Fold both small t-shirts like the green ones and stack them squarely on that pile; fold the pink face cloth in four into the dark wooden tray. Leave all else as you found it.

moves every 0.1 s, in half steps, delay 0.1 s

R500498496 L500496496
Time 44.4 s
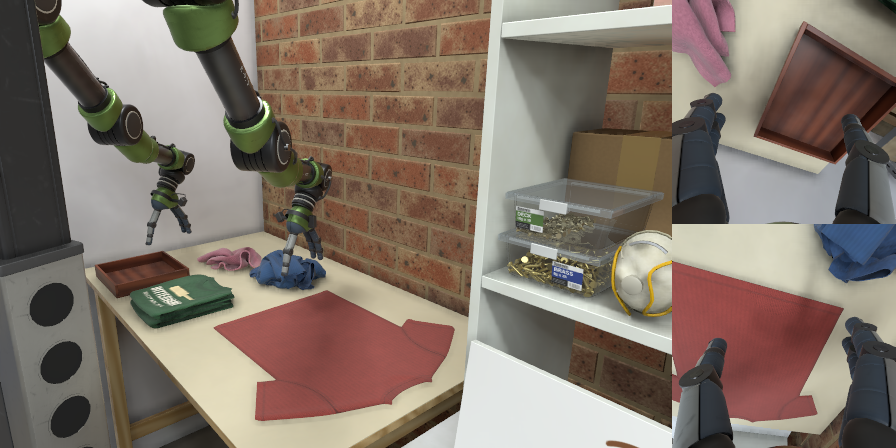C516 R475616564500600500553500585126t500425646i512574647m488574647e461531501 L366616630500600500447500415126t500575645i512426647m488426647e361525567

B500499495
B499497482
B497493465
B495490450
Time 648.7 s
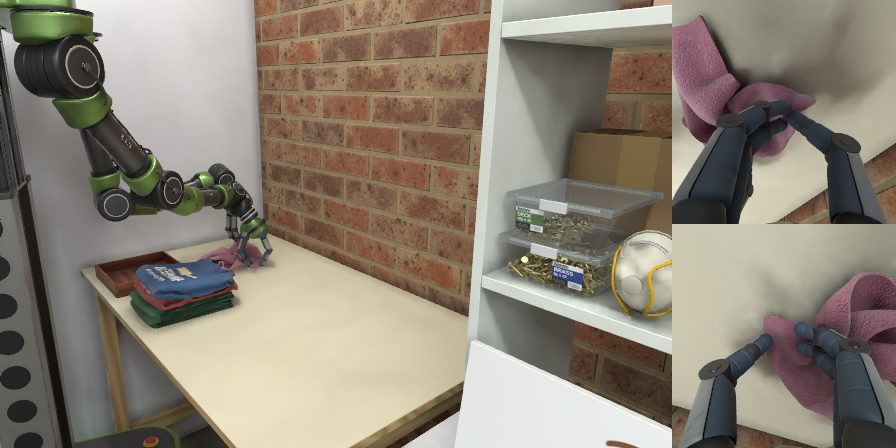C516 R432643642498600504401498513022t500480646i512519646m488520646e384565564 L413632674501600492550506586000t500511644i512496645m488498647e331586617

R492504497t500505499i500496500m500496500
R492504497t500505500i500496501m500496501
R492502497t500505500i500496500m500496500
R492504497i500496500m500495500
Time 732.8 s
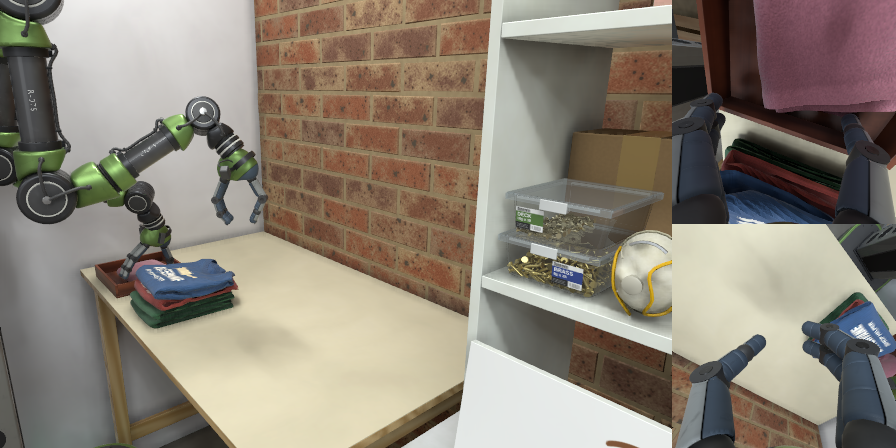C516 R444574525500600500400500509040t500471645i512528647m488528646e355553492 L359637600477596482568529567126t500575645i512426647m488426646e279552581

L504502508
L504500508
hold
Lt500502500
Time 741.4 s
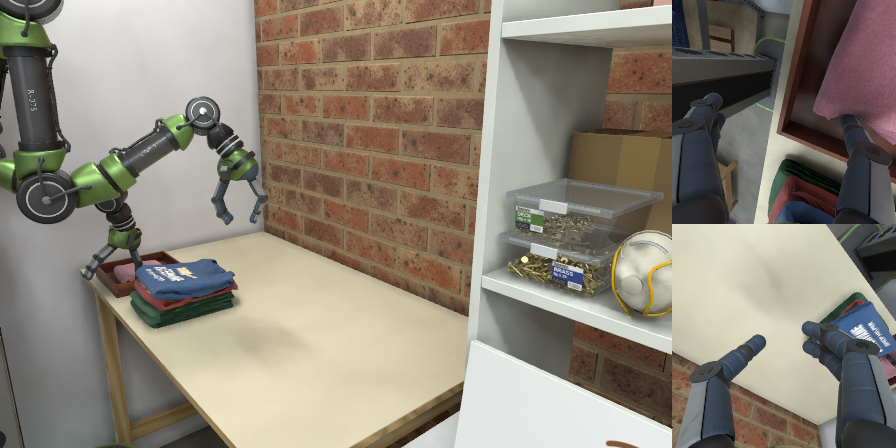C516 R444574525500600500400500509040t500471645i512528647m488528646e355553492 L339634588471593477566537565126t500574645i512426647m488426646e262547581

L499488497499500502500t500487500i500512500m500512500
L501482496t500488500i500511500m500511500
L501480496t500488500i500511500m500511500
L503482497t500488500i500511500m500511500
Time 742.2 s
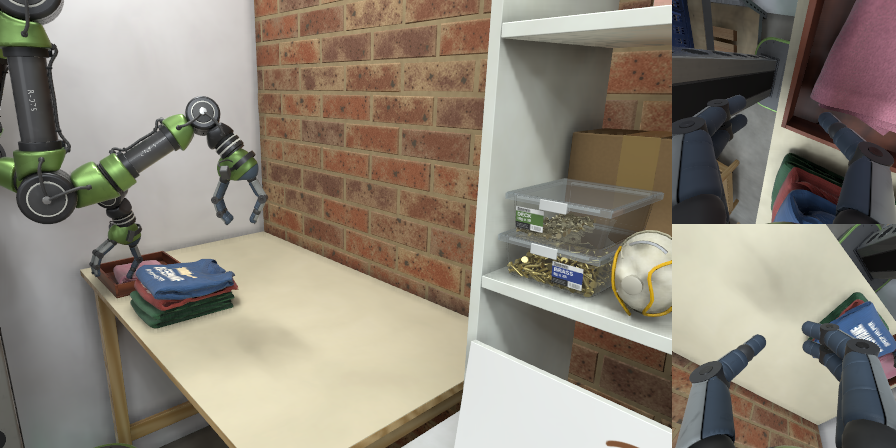C516 R444574525500600500400500509040t500471645i512528647m488528646e355553492 L339631587470593477566537565077t500546646i512453647m488452647e262547582

L511498510503508499500t500495500i500511500m500511500
L514498514503512497500t500495500i500505500m500505500
L517498517505512498500t500499500i500500499m500500499
L520498520505514498500t500493499i500503499m500503499
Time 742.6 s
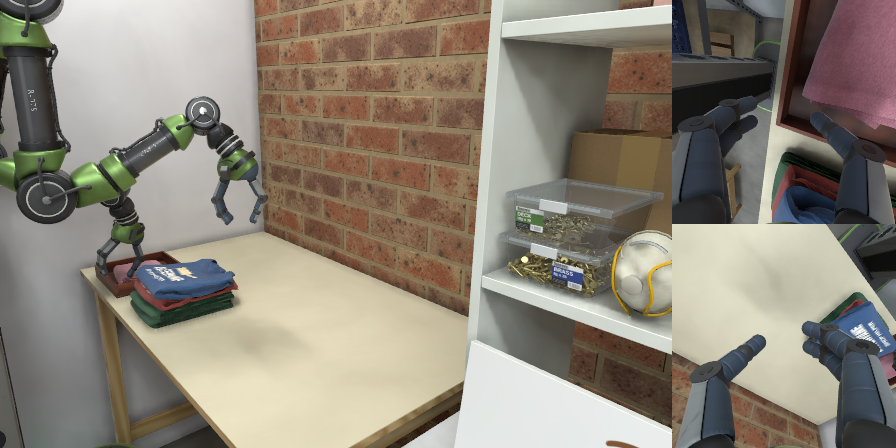C516 R444574525500600500400500509040t500471645i512528647m488528646e355553492 L341630589470593480570536562058t500538646i512463647m488463647e263547581

L524498522505516498500t500499500i500502500m500502500
L524498522505516498500t500495499i500504500m500504500
L524500522505516498500t500502500i500501500m500501500
L523500519505516498500
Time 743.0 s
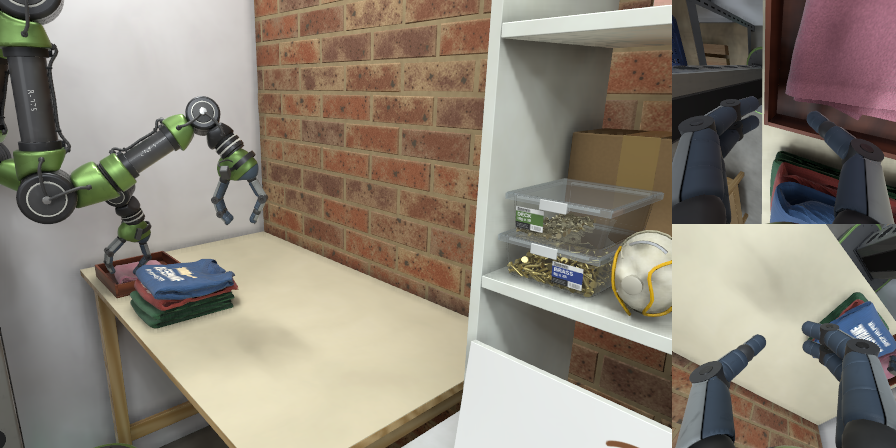C516 R444574525500600500400500509040t500471645i512528647m488528646e355553492 L345630593470594485575533557052t500534645i512465646m488465646e266548581

L521500518505514498500
L517502517504514500500
L518504515504512500500
L518506515504512500500
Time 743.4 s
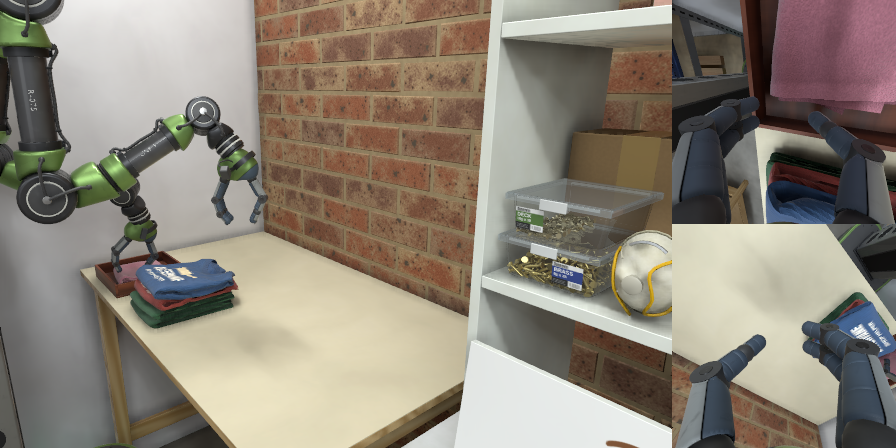C516 R444574525500600500400500509040t500471645i512528647m488528646e355553492 L348630596469595490580531551054t500536645i512465646m488465646e269549581

L519508513504512500500
L515508512504510500500
L513510511504510500500
L513508511504510500500
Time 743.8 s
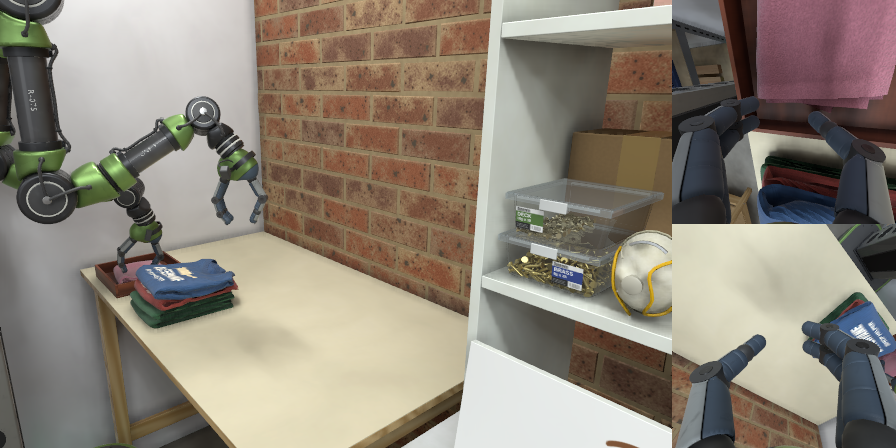C516 R444574525500600500400500509040t500471645i512528647m488528646e355553492 L351632598469595494583530547054t500536645i512465646m488465646e272550581

L513508511503510499500
L511508510503508499500
L509508510503506499500
L510508508503506499500
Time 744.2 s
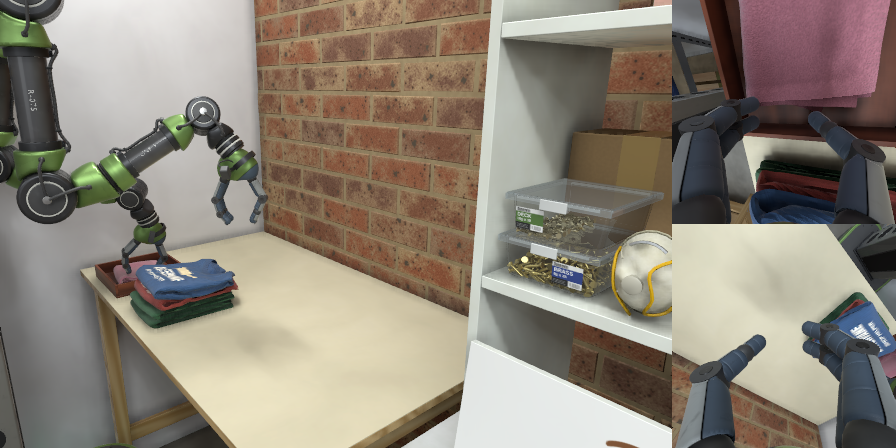C516 R444574525500600500400500509040t500471645i512528647m488528646e355553492 L353633600469595497585529543054t500536645i512465646m488465646e274551581

L508508507502506501500
L507506505502506501500
hold
hold
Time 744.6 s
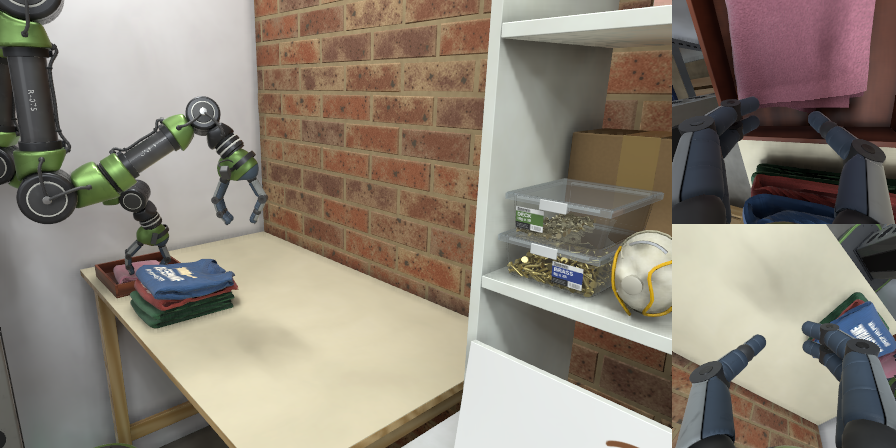C516 R444574525500600500400500509040t500471645i512528647m488528646e355553492 L355635602469595499587529541054t500536645i512465646m488465646e276551581

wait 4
L496500499
hold
hold
hold
L497502497501500496500t500503500i500496500m500496500
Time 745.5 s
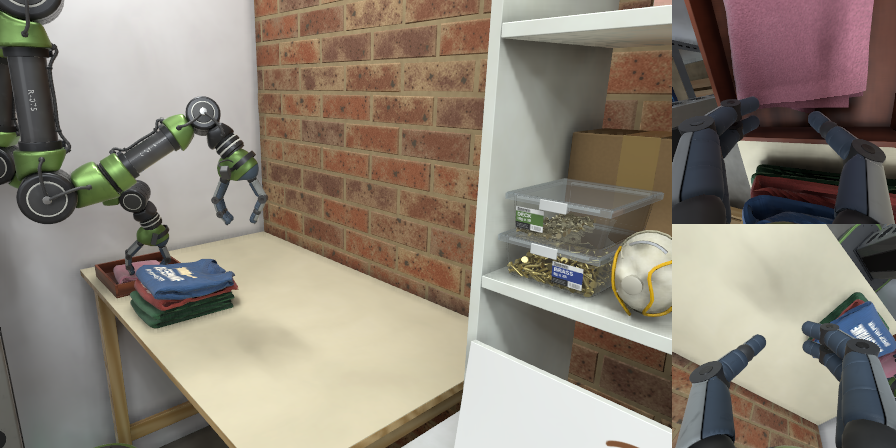C516 R444574525500600500400500509040t500471645i512528647m488528646e355553492 L355635602469595500587529540054t500536645i512465646m488465646e276551581

L495506496502500494500
L494508493503500491500
L494510493503500491500
L494510493503500491500
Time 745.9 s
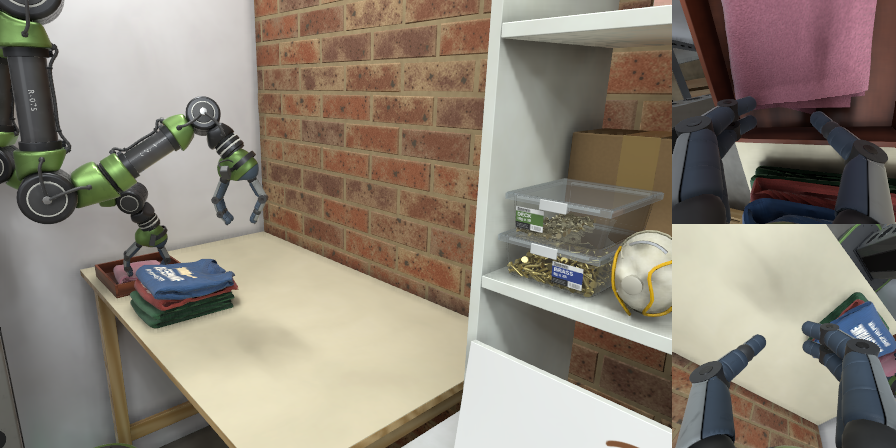C516 R444574525500600500400500509040t500471645i512528647m488528646e355553492 L355636601472596501588526541060t500539645i512462646m488462646e275551581

L494510493503500491500
L494510493504502489500
L493510495503502491500
L495506496503500492500
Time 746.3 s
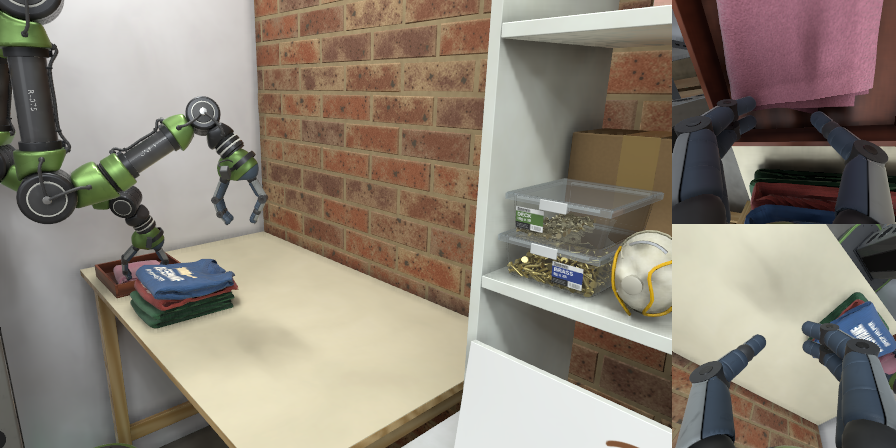C516 R444574525500600500400500509040t500471645i512528647m488528646e355553492 L354637600476597503589521541060t500539645i512461646m488462646e271550581

L497504497501500496500
hold
L498500499
hold
hold
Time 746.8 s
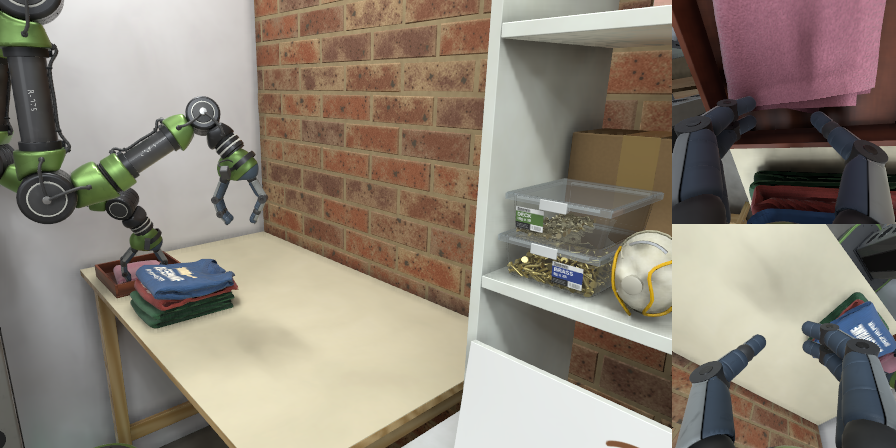C516 R444574525500600500400500509040t500471645i512528647m488528646e355553492 L354638600479598504590518541060t500539645i512461646m488462646e270550581

L498500499
L500502500
hold
L500504500
L498504499
L498504499
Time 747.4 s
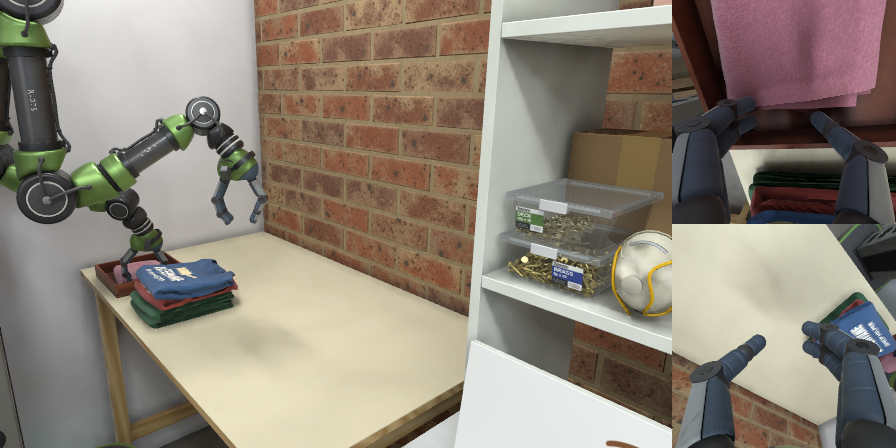C516 R444574525500600500400500509040t500471645i512528647m488528646e355553492 L354639600479598504590518541060t500539645i512461646m488462646e270550581

L498504499
L498504499
L498504499
L498504499
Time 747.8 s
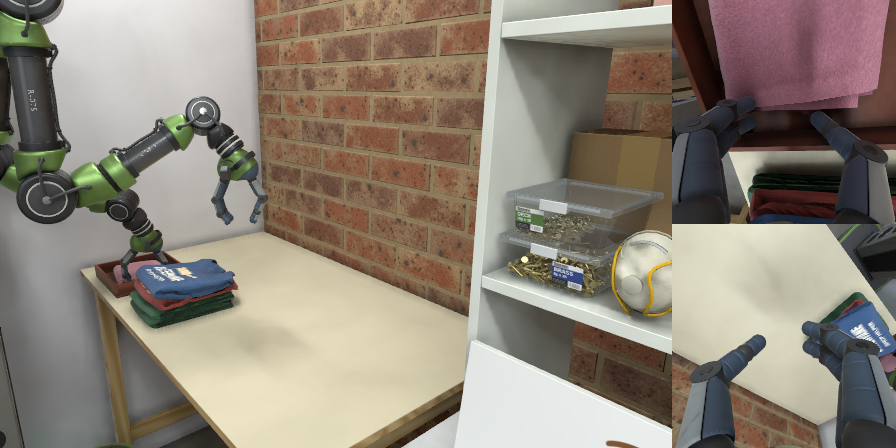C516 R444574525500600500400500509040t500471645i512528647m488528646e355553492 L354640600479598504590518541060t500539645i512461646m488462646e270550581

L498504499
L498504499t500501501i500500501
L498504499
L498500499i500501501
Lt500502500
L498500499
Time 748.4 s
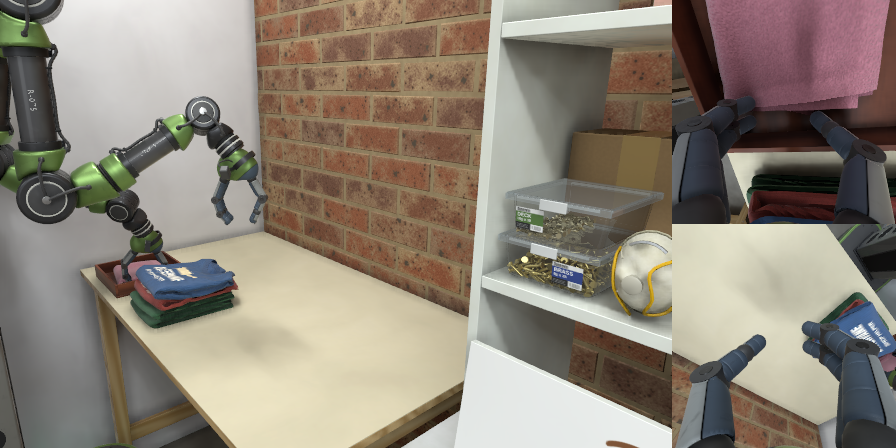C516 R444574525500600500400500509040t500471645i512528647m488528646e355553492 L354640600479598504590517541060t500539646i512461647m488462646e270550581

Lt500502500i500501500
hold
hold
Li500501499
hold
hold
L498502499
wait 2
Lt500504500i500498501m500497501
L499502502501498498500t500509499i500492500m500493500
L503502503501496498500t500510499i500491500m500494500
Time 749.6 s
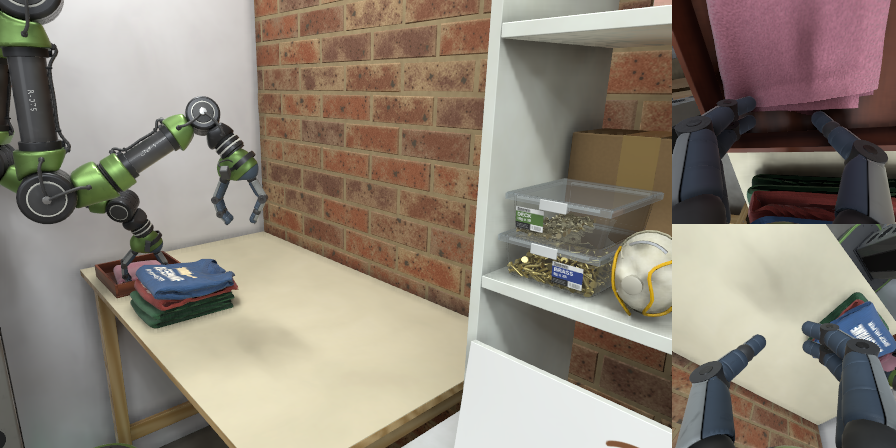C516 R444574525500600500400500509040t500471645i512528647m488528646e355553492 L354640600479598504590517541062t500540646i512462646m488461646e271550582

L504502506501494496500t500509500i500492500
L506502507501492496500t500507500i500494500
hold
Lm500501500
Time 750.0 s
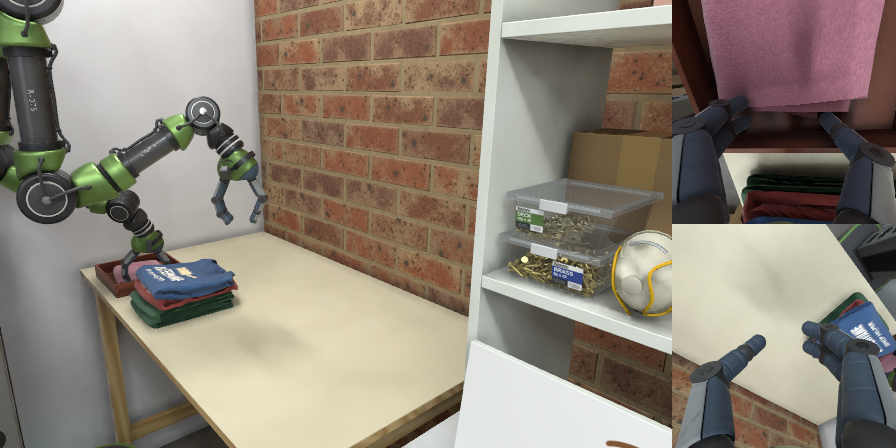C516 R444574525500600500400500509040t500471645i512528647m488528646e355553492 L355640601481598504589515544079t500550645i512453647m488456646e271550581

Lt500494500i500504500m500504500
Lt500486500i500510500m500509500
Lt500479499i500516499m500514499
Lm500512499
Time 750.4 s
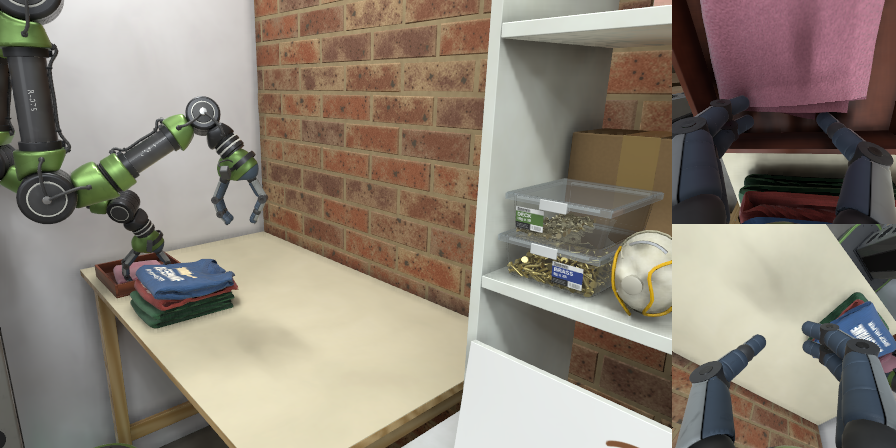C516 R444574525500600500400500509040t500471645i512528647m488528646e355553492 L355641601481598504588515545067t500542645i512457647m488461646e271550581

Li500511499m500509499
Lt500495500i500508500m500507500
Lt500498500
hold
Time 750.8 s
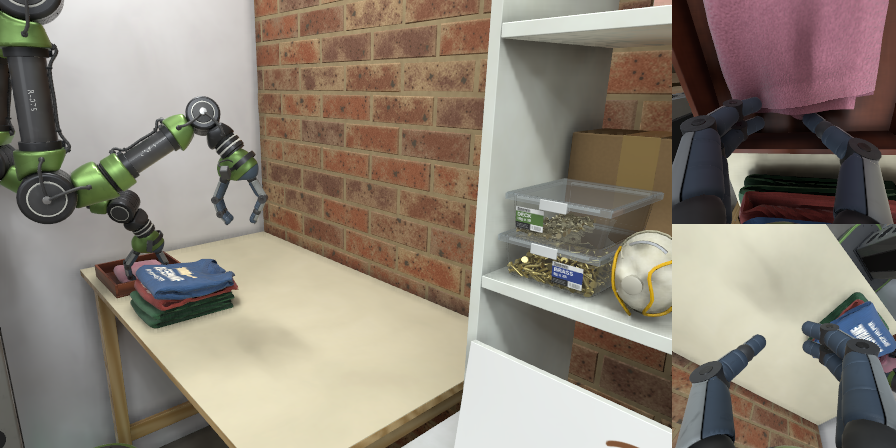C516 R444574525500600500400500509040t500471645i512528647m488528646e355553492 L355641601481598504588515545042t500529644i512469646m488472645e271550581

hold
Lt500500501
L500500500t500501501m500500501
L500502500499500502500
hold
L500502500499500502500
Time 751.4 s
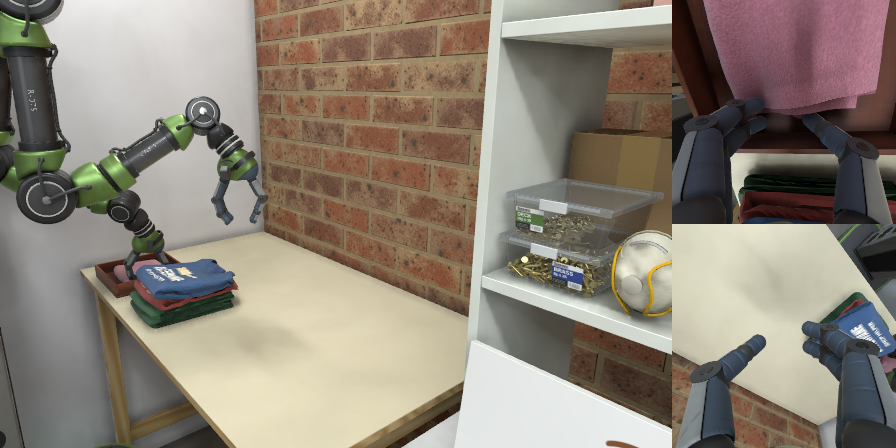C516 R444574525500600500400500509040t500471645i512528647m488528646e355553492 L355641601480598504588516545040t500529645i512470646m488474646e271550581

hold
hold
Lt500513500i500495501m500492500
Lt500514500
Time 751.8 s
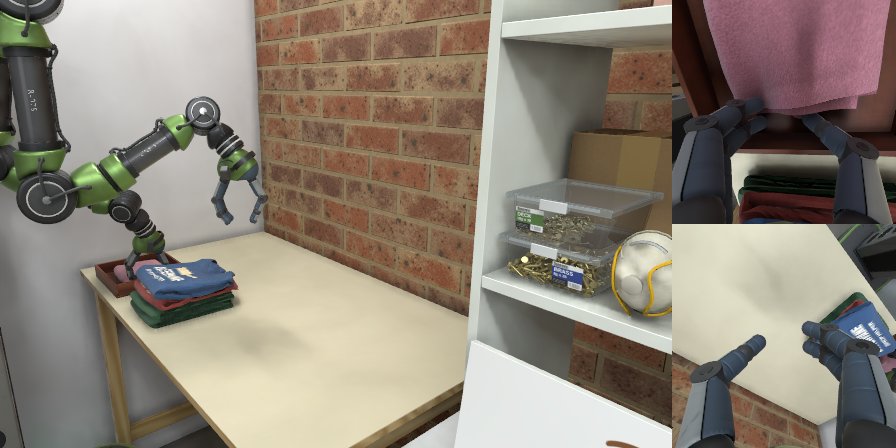C516 R444574525500600500400500509040t500471645i512528647m488528646e355553492 L355641601480598504588517545041t500530645i512470646m488474647e272550581

Lt500517500
Lt500521499
Lt500522498
Lt500519498
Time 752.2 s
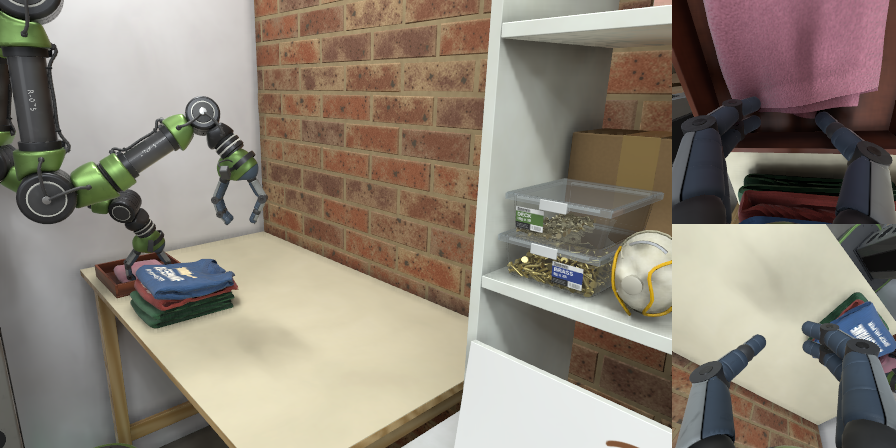C516 R444574525500600500400500509040t500471645i512528647m488528646e355553492 L355640601480598504588516545061t500544645i512466647m488467647e272550581

Lt500508500
Lt500492502
Lt500483503
hold
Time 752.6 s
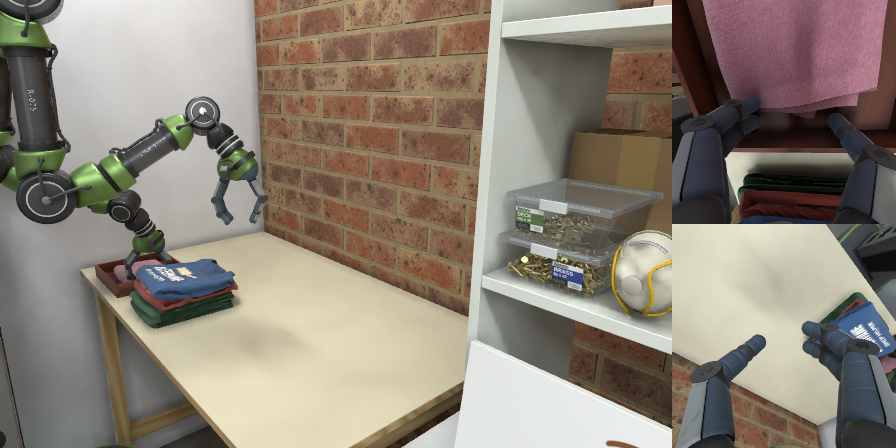C516 R444574525500600500400500509040t500471645i512528647m488528646e355553492 L356640602481598504588515545074t500557645i512466647m488466647e272550581

L494504498
Lt500494500
hold
hold
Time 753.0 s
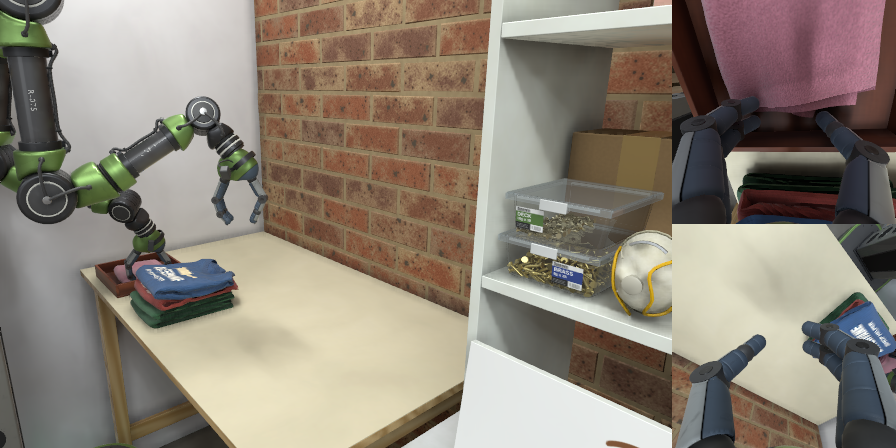C516 R444574525500600500400500509040t500471645i512528647m488528646e355553492 L356640602481598504588515545062t500545646i512465647m488466647e272550581

L494502498501500496500
L492498497505500491500
L492496497507500486500t500498501
L492494497508500484500t500497501
L494494498505500487500
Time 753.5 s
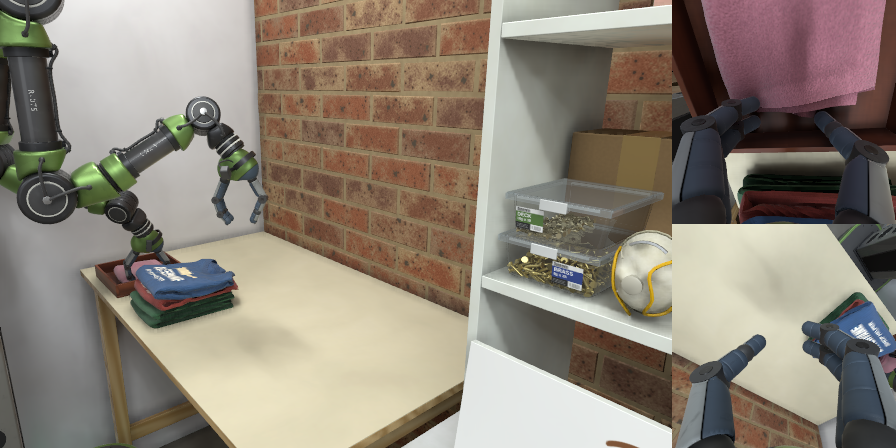C516 R444574525500600500400500509040t500471645i512528647m488528646e355553492 L355640601484599506589511545060t500543646i512466647m488466647e269549582

Lt500498500
L498500499501500496500
hold
hold
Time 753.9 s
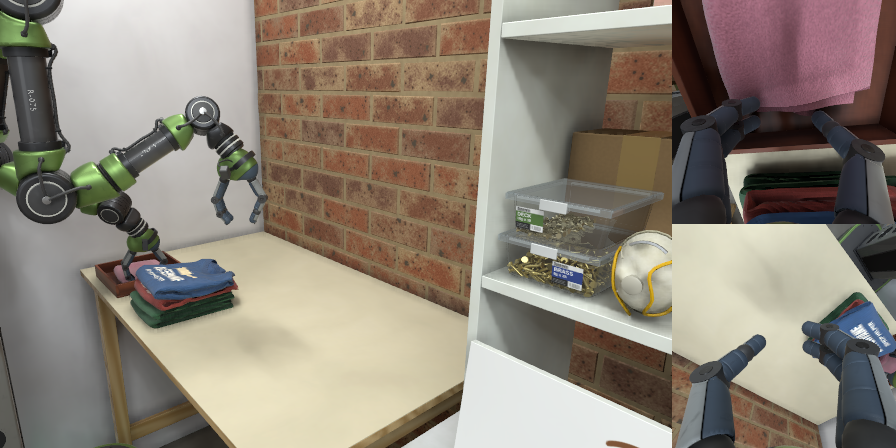C516 R444574525500600500400500509040t500471645i512528647m488528646e355553492 L355640601490599508589505545058t500540647i512466647m488466647e266548582

hold
Lt500495499
hold
hold
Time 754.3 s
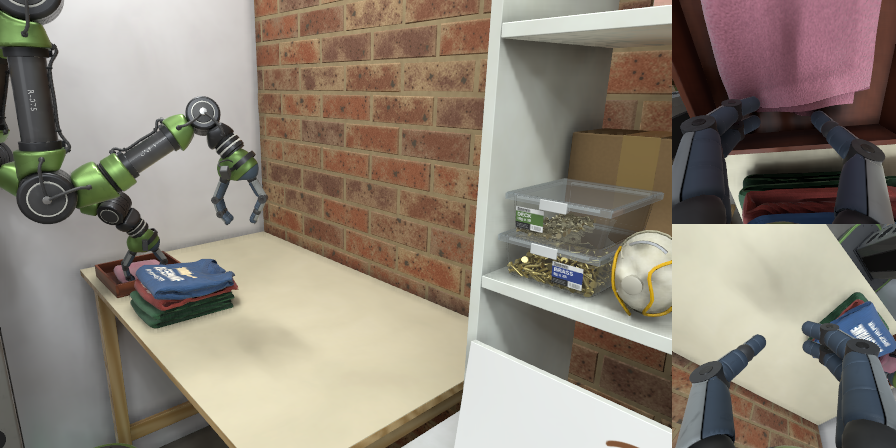C516 R444574525500600500400500509040t500471645i512528647m488528646e355553492 L355640601490599509589505545055t500538646i512466647m488466647e266548582

hold
hold
hold
hold
hold
hold
Lt500497500
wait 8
L500500500499500504500
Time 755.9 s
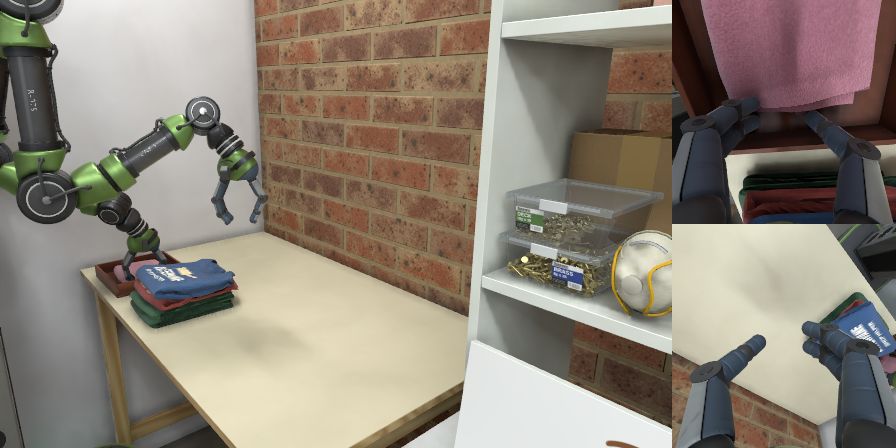C516 R444574525500600500400500509040t500471645i512528647m488528646e355553492 L355640601490599509589505545050t500533646i512466647m488466647e266548582

L500502500495500509500
L502502501493500512500
L503502499493500514500
L502502501493500514500
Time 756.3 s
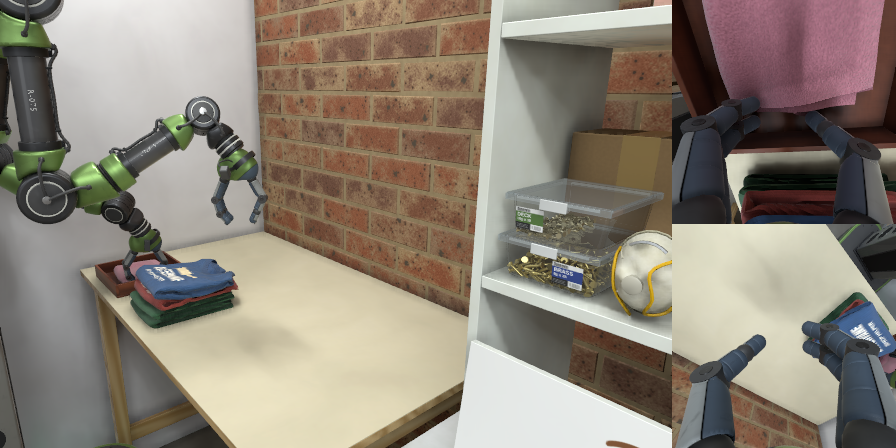C516 R444574525500600500400500509040t500471645i512528647m488528646e355553492 L355640601485599506589510545050t500533646i512466647m488466647e268549582

L502502501493500512500
L500502500495500509500
hold
hold
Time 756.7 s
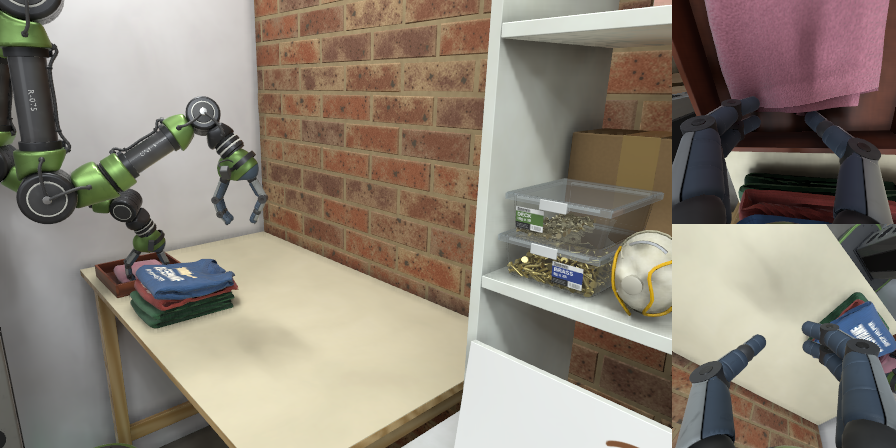C516 R444574525500600500400500509040t500471645i512528647m488528646e355553492 L355640601479598503588518545050t500532646i512465647m488466647e272550581

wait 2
L496504499
L496506499503500499500
hold
L496506499501500498500
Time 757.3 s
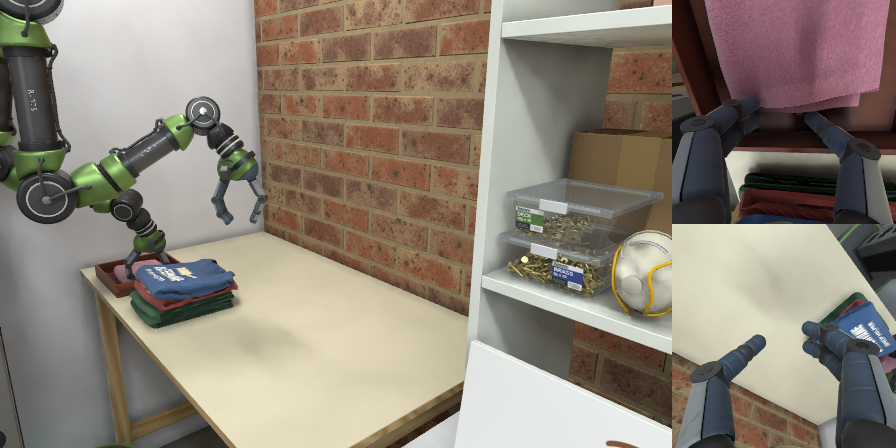C516 R444574525500600500400500509040t500471645i512528647m488528646e355553492 L356640601479598503588518545050t500532646i512465647m488466647e273550581

hold
L496504499
L496504499500500500500
hold
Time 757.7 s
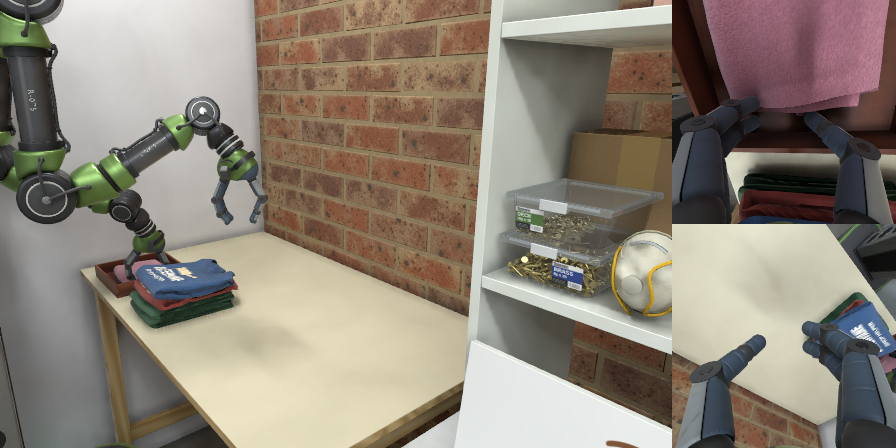C516 R444574525500600500400500509040t500471645i512528647m488528646e355553492 L356640601480598503588516545049t500532645i512465647m488466647e272550581

hold
hold
Li500487500m500486500
hold
hold
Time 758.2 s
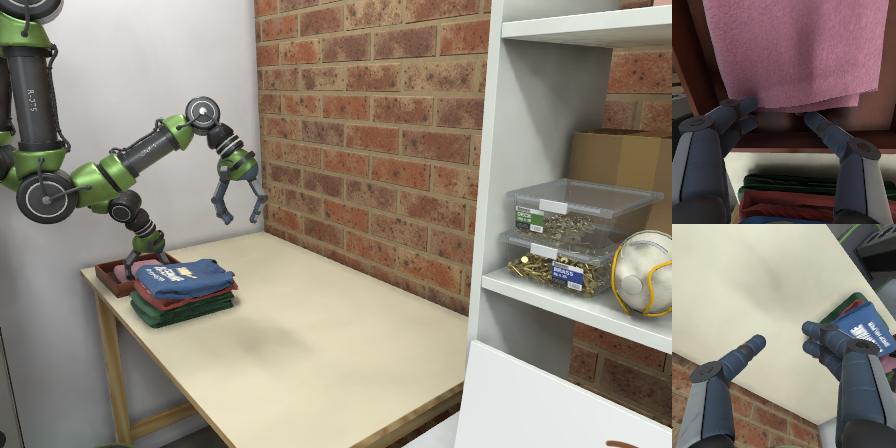C516 R444574525500600500400500509040t500471645i512528647m488528646e355553492 L356641601480598504588516545054t500532645i512460647m488461647e272550581

hold
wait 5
L496504499500500500500
L496504499501500498500
hold
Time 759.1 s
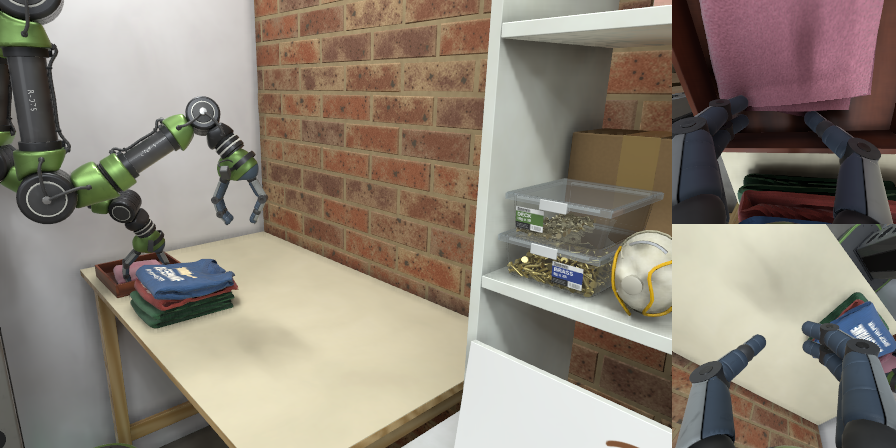C516 R444574525500600500400500509040t500471645i512528647m488528646e355553492 L356641601480598504588516545062t500532645i512453647m488453647e272550581

L496504499501500498500
hold
hold
L496504499
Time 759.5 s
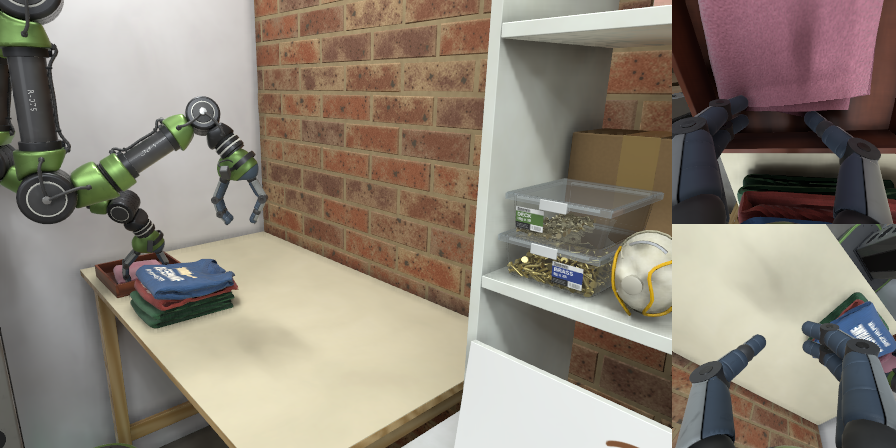C516 R444574525500600500400500509040t500471645i512528647m488528646e355553492 L356641601482598504588515545062t500532645i512453647m488453647e271550581

hold
Li500488500m500488500
hold
hold
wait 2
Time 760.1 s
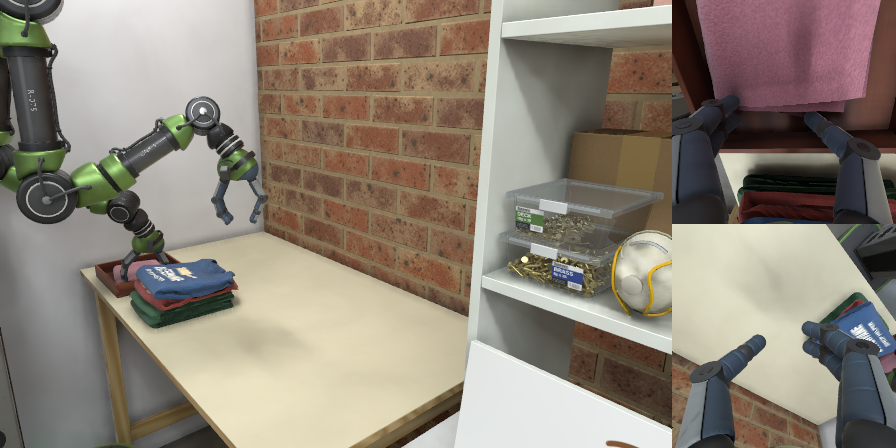C516 R444574525500600500400500509040t500471645i512528647m488528646e355553492 L356641601482598504588514545071t500532645i512444647m488443647e271550581

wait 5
L496504499501500498500
L496506499501500496500
hold
L496504499
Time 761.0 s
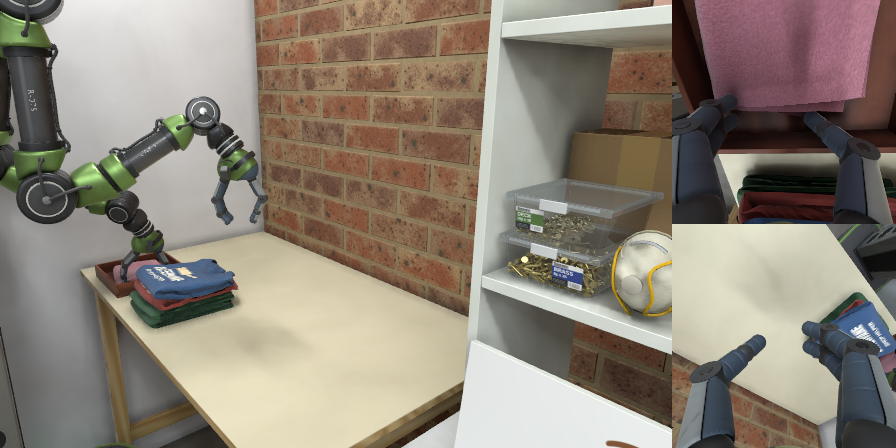C516 R444574525500600500400500509040t500471645i512528647m488528646e355553492 L356641601483598505588513545073t500531645i512442647m488441647e271550581

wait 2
Li500496501m500497501
hold
Li500496501m500497501
Li500494500m500495501
Li500494500m500495500
Li500493500m500494500
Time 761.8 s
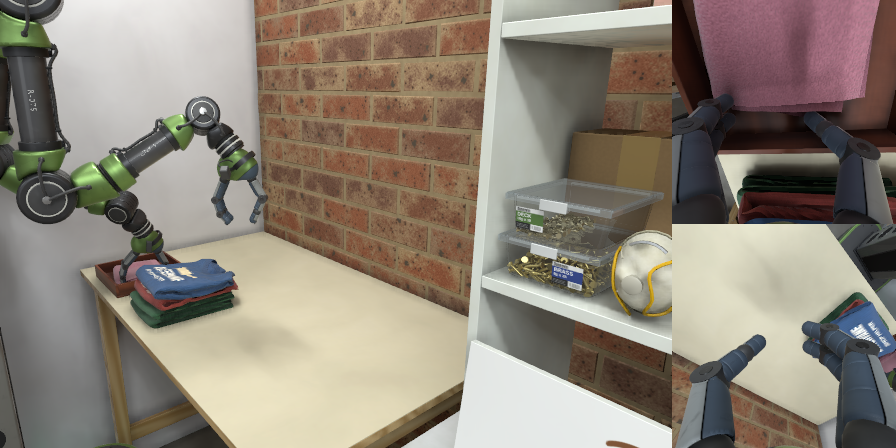C516 R444574525500600500400500509040t500471645i512528647m488528646e355553492 L356641601484599505588512545078t500531645i512437648m488436648e270550581

Li500493499m500493499
Li500494499m500493499
hold
hold
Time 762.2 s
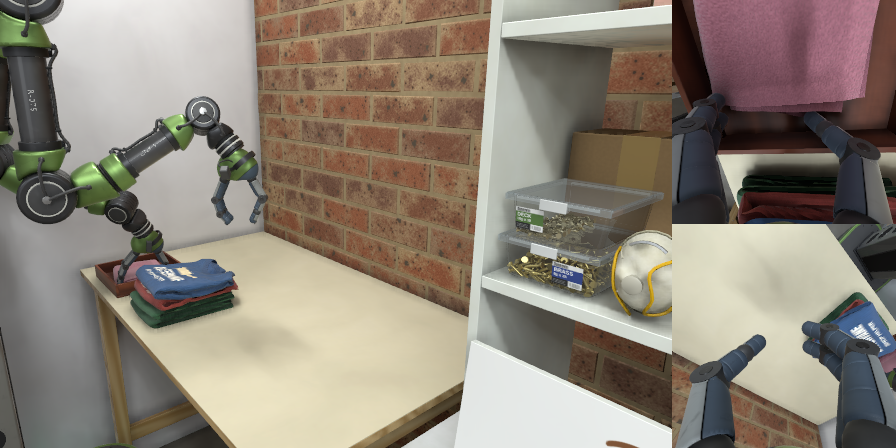C516 R444574525500600500400500509040t500471645i512528647m488528646e355553492 L356641601484599505588512545086t500531645i512428647m488428647e270550581

hold
L499502502499500504500
L503502503498500506500
L506502507497500508500
L507500509497500509500
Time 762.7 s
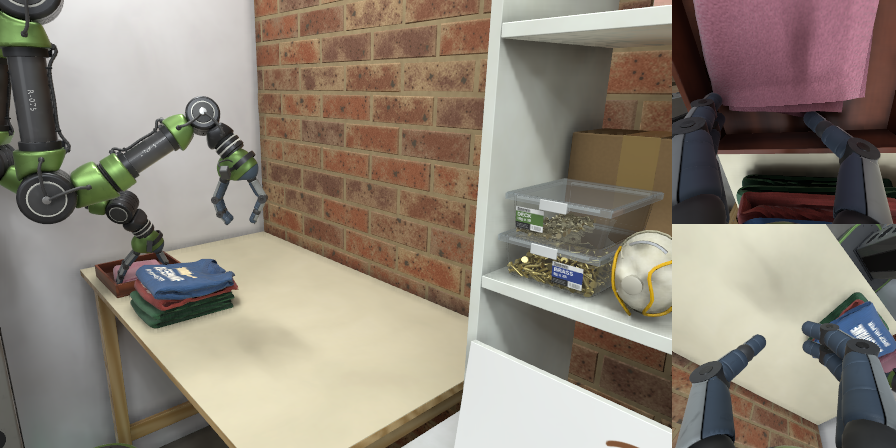C516 R444574525500600500400500509040t500471645i512528647m488528646e355553492 L356641602483598505588513545088t500531645i512426647m488426647e271550581

L509500510495500509500
L511500510495500509500
L509500510495500509500
L509500510497500509500
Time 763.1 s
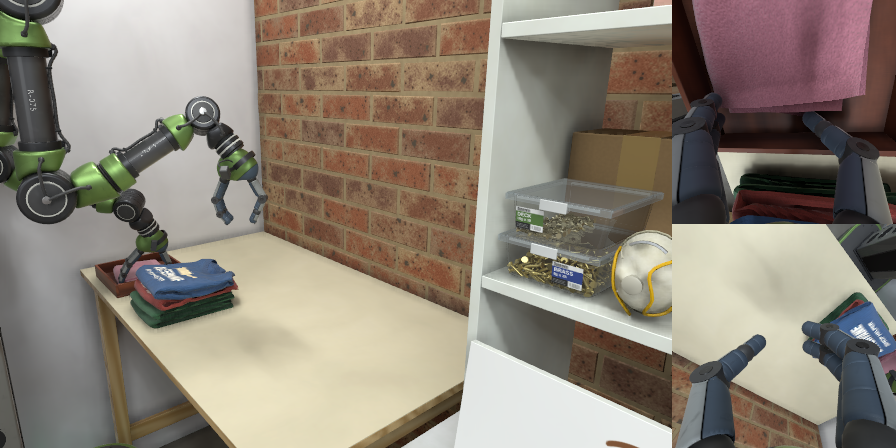C516 R444574525500600500400500509040t500471645i512528647m488528646e355553492 L357641603478598502588519545087t500530645i512426647m488426647e275551581

L506500507
hold
hold
hold
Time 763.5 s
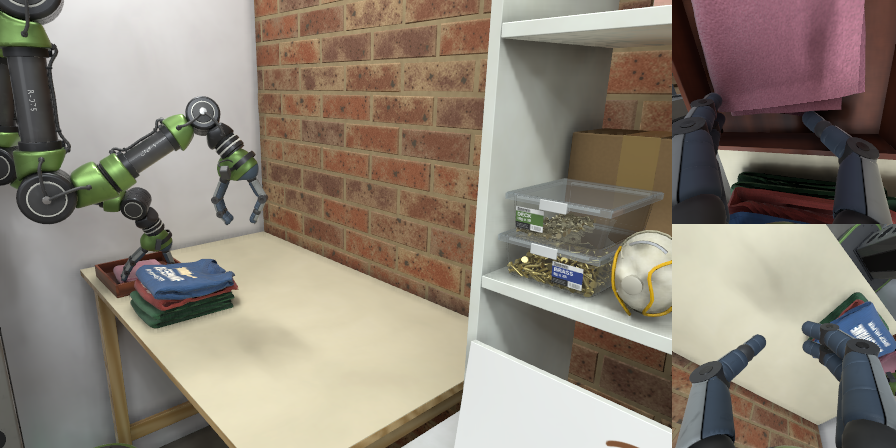C516 R444574525500600500400500509040t500471645i512528647m488528646e355553492 L358640604475597501587523544087t500530645i512426647m488426647e278551581

Li500502499m500502499
Li500508502m500508502
Li500524506m500524506
Li500524505m500524505
Li500524504m500524504
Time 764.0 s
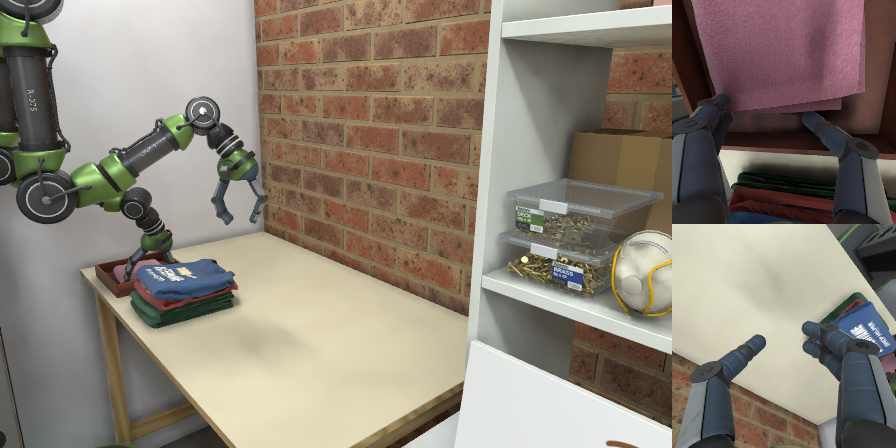C516 R444574525500600500400500509040t500471645i512528647m488528646e355553492 L358640604474597501587523544079t500530645i512434649m488434649e278551581

Li500519501m500519501
Li500515499m500515499
Li500512498m500511498
Li500510498m500509498
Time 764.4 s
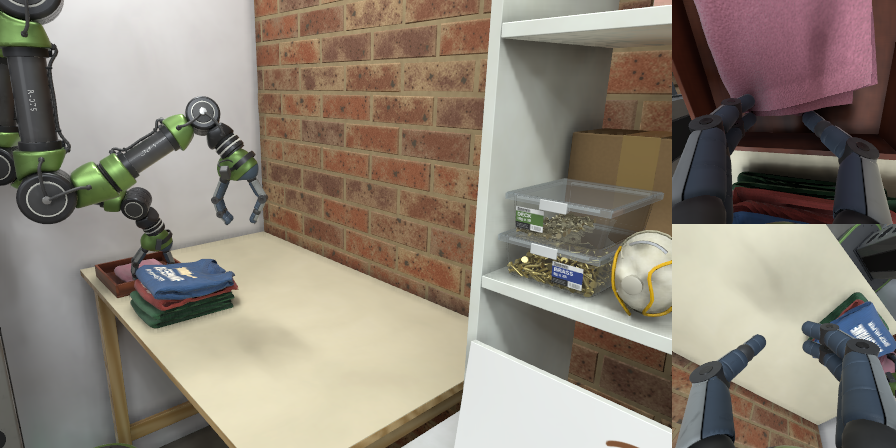C516 R444574525500600500400500509040t500471645i512528647m488528646e355553492 L358640604474597501587523544051t500530645i512461652m488462652e278551581

Li500510497m500509497
Li500509497m500508497
Li500508497m500507497
Li500506498
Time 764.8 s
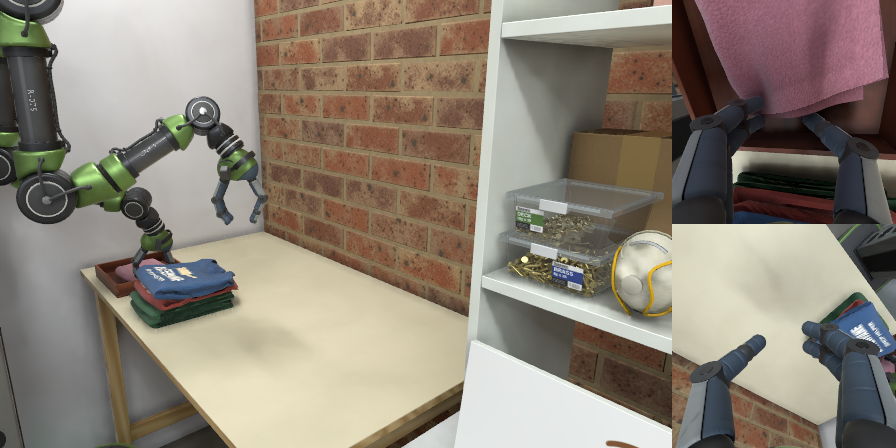C516 R444574525500600500400500509040t500471645i512528647m488528646e355553492 L358640604474597501587523544041t500530645i512471648m488472648e278551581

hold
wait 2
L498502499501500496500
L498504499503500492500
hold
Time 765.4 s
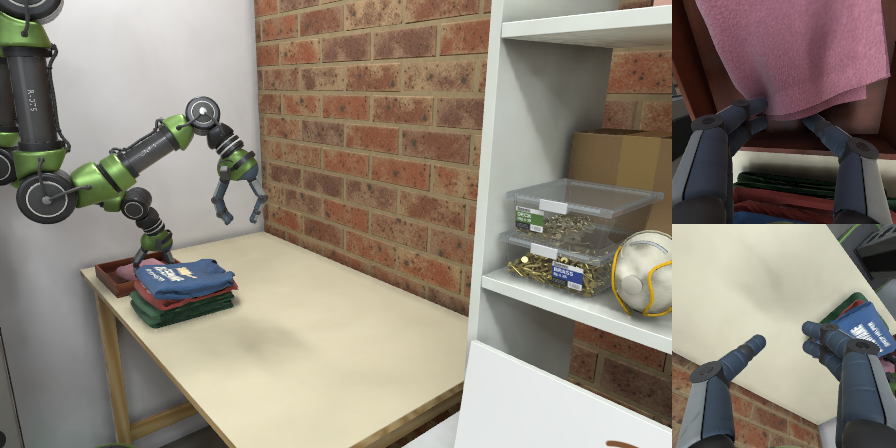C516 R444574525500600500400500509040t500471645i512528647m488528646e355553492 L358640604474597501587523544038t500530645i512474647m488475647e278551581

L498502499
hold
hold
Li500490499m500489499
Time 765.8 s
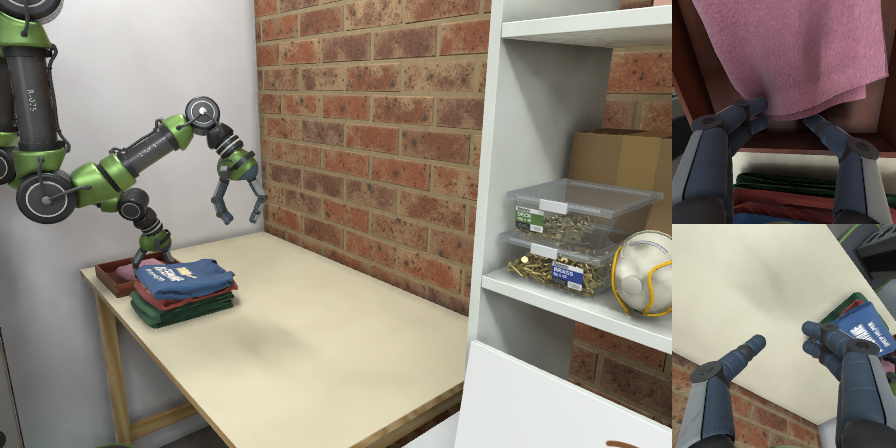C516 R444574525500600500400500509040t500471645i512528647m488528646e355553492 L358640604477597502587519545038t500530645i512474647m488475647e277551581

Li500483500m500483500
Li500483500m500482500
hold
hold
